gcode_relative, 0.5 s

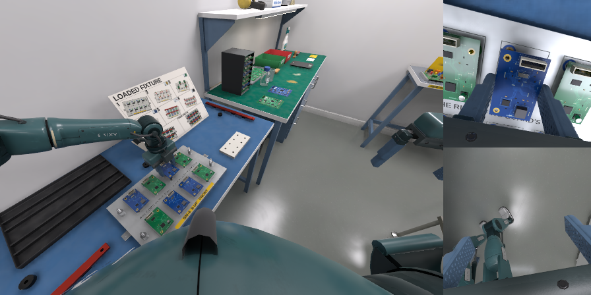R 266 -446 269, 0 0 -100, -39 -92 1, 110. L 491 176 44, -1 0 -100, 77 -64 0, 51. Base. Camera 110 -8 536, 70 -7 -72, -10 -99 0

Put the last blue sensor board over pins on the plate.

T2 G91 G1 X0.0 Y0.2 Z-7.9 A0.0 B0.0 C0.0 S41.6
